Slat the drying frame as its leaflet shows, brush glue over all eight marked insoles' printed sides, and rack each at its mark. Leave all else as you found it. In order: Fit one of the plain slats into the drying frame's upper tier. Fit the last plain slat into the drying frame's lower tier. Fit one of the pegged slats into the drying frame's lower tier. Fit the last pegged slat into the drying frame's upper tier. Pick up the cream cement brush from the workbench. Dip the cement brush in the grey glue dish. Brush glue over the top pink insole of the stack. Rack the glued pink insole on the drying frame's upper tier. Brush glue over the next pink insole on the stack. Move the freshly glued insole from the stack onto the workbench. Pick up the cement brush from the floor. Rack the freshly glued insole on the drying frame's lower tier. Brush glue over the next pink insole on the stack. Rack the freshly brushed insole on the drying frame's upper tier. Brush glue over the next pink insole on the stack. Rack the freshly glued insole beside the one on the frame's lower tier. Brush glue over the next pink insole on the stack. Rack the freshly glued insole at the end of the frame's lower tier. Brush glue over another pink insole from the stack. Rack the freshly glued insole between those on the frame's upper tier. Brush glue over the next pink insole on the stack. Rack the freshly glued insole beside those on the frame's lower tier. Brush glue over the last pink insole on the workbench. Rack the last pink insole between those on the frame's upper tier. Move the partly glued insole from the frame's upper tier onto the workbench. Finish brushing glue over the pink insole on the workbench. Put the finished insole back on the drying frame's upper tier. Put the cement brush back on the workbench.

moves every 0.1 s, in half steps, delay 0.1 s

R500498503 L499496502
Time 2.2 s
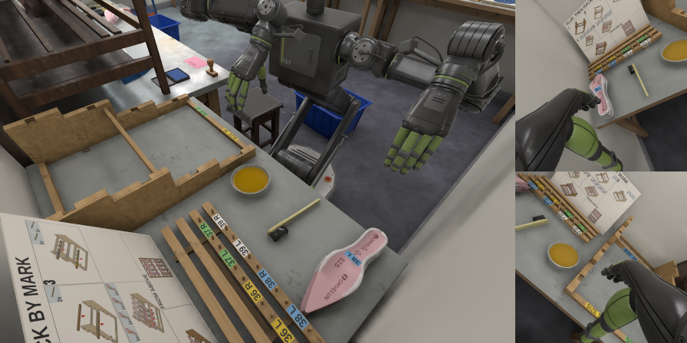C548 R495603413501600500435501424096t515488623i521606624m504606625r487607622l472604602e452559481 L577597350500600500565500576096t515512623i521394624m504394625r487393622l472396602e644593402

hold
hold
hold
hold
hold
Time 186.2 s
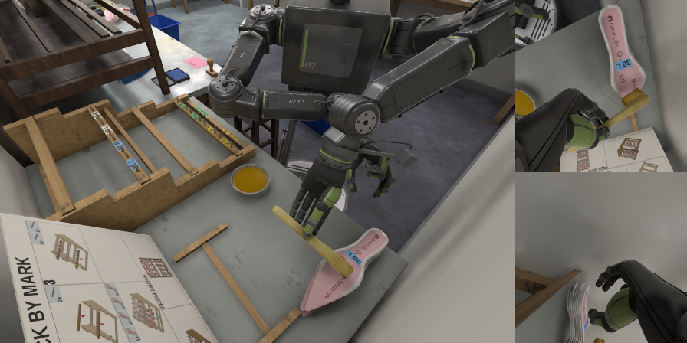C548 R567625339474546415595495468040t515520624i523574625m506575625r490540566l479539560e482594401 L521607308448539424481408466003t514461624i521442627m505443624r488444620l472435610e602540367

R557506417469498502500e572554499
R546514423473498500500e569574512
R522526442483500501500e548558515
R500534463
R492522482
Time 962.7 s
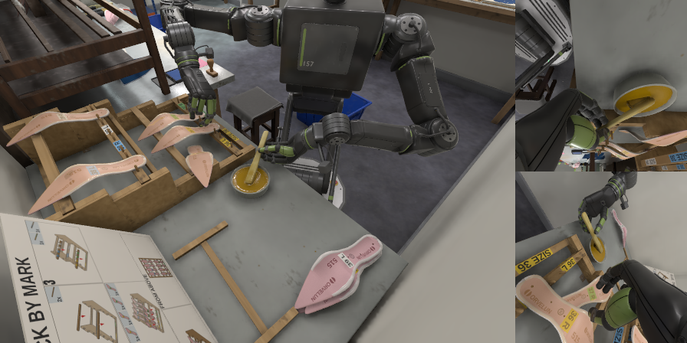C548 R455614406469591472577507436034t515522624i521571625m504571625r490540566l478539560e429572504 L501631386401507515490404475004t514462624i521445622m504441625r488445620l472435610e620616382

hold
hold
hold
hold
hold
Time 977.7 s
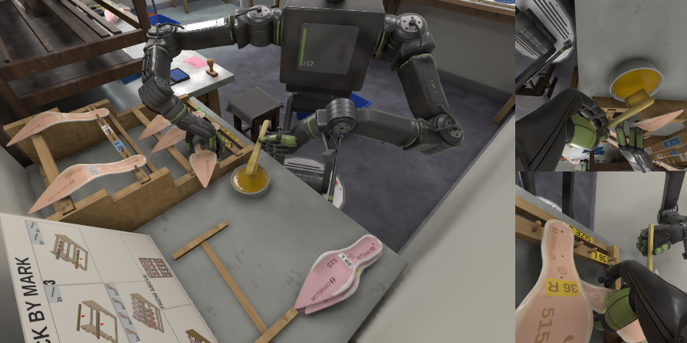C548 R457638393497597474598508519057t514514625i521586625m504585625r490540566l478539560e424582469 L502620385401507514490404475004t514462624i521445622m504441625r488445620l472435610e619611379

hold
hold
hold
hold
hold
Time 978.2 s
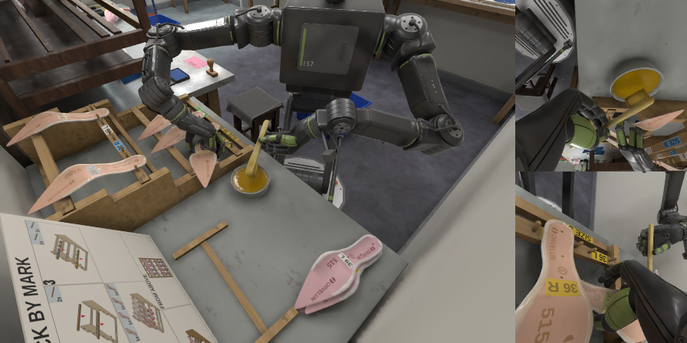C548 R457638393497597474598508519057t514514625i521586625m504585625r490540566l478539560e424582469 L502620385401507514490404475004t514462624i521445622m504441625r488445620l472435610e619611379

hold
hold
hold
hold
hold
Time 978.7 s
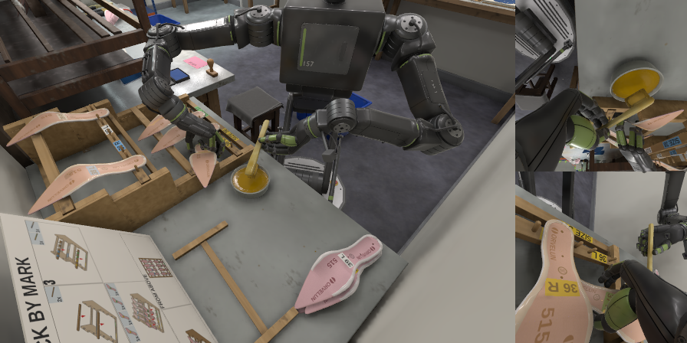C548 R457638393497597474598508519057t514514625i521586625m504585625r490540566l478539560e424582469 L502620385401507514490404475004t514462624i521445622m504441625r488445620l472435610e619611379

hold
hold
hold
R503494500
R503490500
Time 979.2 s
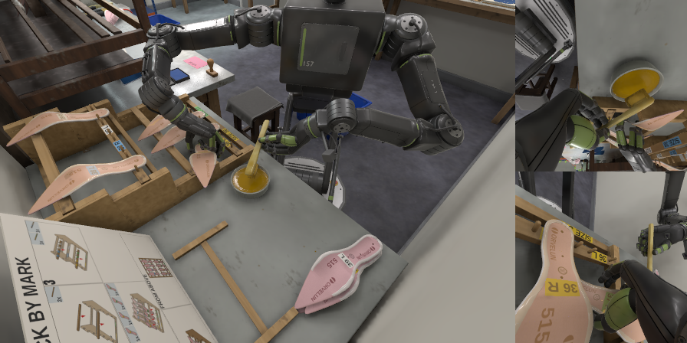C548 R457637393497597474598508519057t514514625i521586625m504585625r490540566l478539560e424582469 L502620385401507514490404475004t514462624i521445622m504441625r488445620l472435610e619611379

hold
R503496503
hold
hold
hold
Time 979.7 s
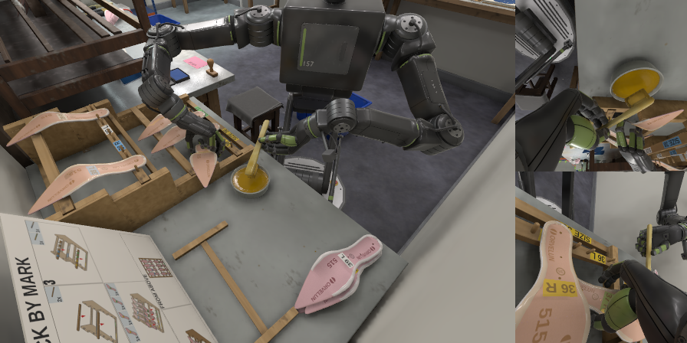C548 R457637393497597474598508519057t514514625i521586625m504585625r490540566l478539560e424582469 L502620385401507514490404475004t514462624i521445622m504441625r488445620l472435610e619611379

Rt500504500i500489500
hold
Ri500489500
hold
Ri500495500
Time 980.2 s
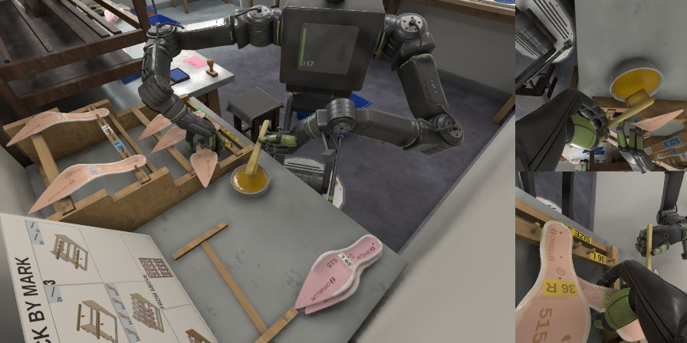C548 R457637393497597474598508519049t514516625i521575626m504585625r490540566l478539560e424582469 L502620385401507514490404475004t514462624i521445622m504441625r488445620l472435610e619611379

Rt501502499i500493499
Rt501503498i500491499
Rt502505498i500491499
Rt502507498i500493499
Rt502509499i500495499
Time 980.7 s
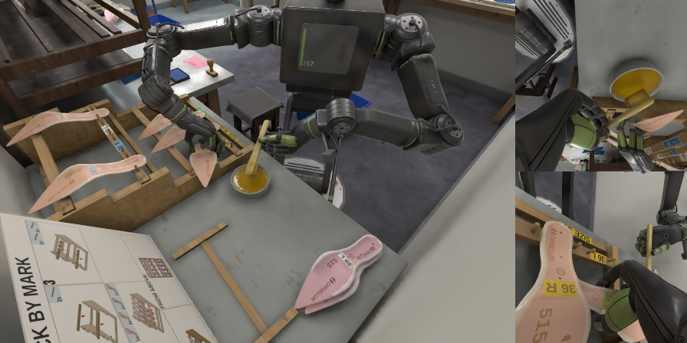C548 R457637393497597474598508519048t515515623i521571626m504585625r490540566l478539560e424582469 L502620385401507514490404475004t514462624i521445622m504441625r488445620l472435610e619611379

hold
hold
hold
hold
hold
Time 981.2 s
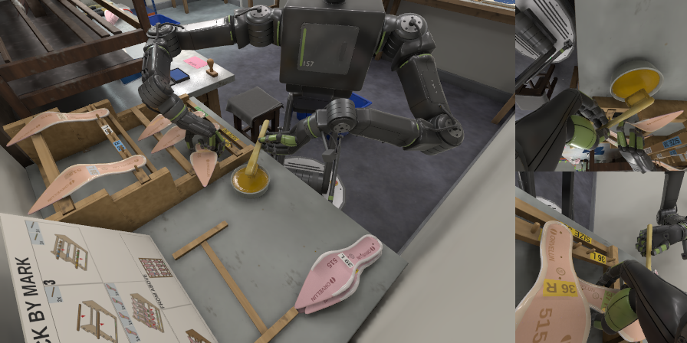C548 R457637393497597474598508519047t516517623i522572626m504585625r490540566l478539560e424582469 L502620385401507514490404475004t514462624i521445622m504441625r488445620l472435610e619611379

R504496495
R504496490
R503494487
R506494487
R506496487
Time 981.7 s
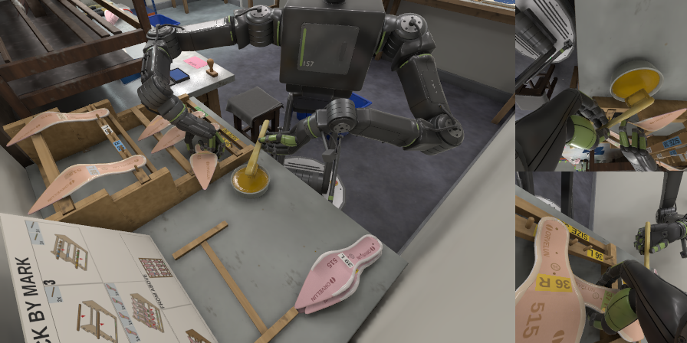C548 R458636390497597474598508519047t516517623i522572626m504585625r490540566l478539560e425583466 L502620385401507514490404475004t514462624i521445622m504441625r488445620l472435610e619611379

R505496488
R505496488
R506496490
hold
R501496498
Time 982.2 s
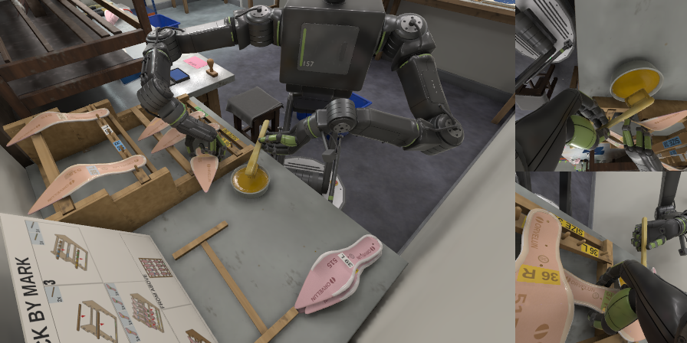C548 R459636387497597474598508519046t516517623i522572626m504585625r490540566l478539560e425583463 L502620385401507514490404475004t514462624i521445622m504441625r488445620l472435610e619611379

Rt500500502i499500499m500501500
Rt499499503i498501499
hold
Rt500502502i498499499m500501500
Rt500504500i500498500m500502500
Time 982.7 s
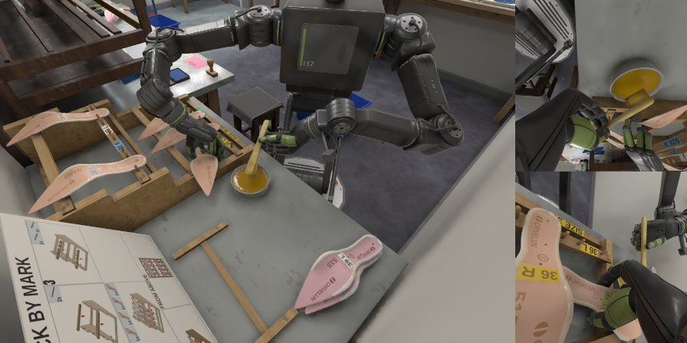C548 R458636387497597474598508519049t515515626i520574625m504585625r490540566l478539560e425583463 L502620385401507514490404475004t514462624i521445622m504441625r488445620l472435610e619611379

Rt498489499i499508500m500498500
Rt497480497i500511500m499495500
Rm499493500
Rt500494498i501503500m500498500
Rt501506500i501498501m501501500
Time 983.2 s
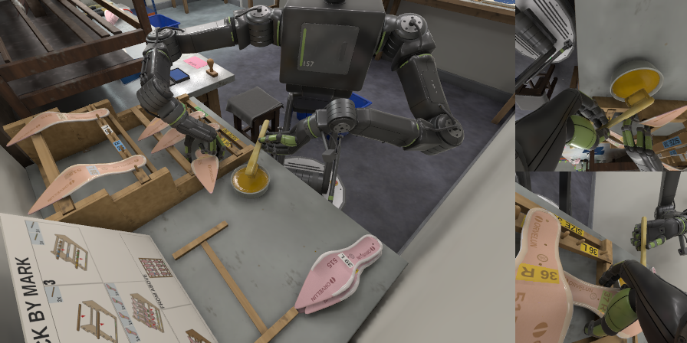C548 R458636387497597474598508519068t512498624i519584625m503580625r490540566l478539560e425583463 L502620385401507514490404475004t514462624i521445622m504441625r488445620l472435610e619611379

Rt502513500m501503500
Rt501509500i501498500m500502500
hold
Ri501499500
Rt500501500
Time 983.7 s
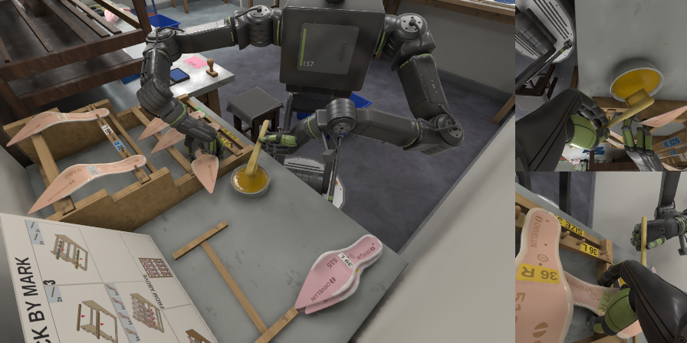C548 R458636387497597474598508519057t514510624i521581625m504583625r490540566l478539560e425583463 L502620385401507514490404475004t514462624i521445622m504441625r488445620l472435610e619611379

hold
hold
hold
hold
hold
